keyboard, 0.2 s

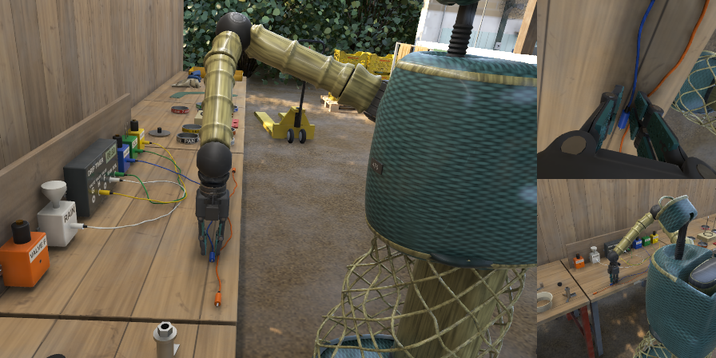R -101 549 896, 0 100 -1, 99 0 11, 22. Base. Camera 575, 3 37 93, 100 -9 0

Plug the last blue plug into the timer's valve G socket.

> f2
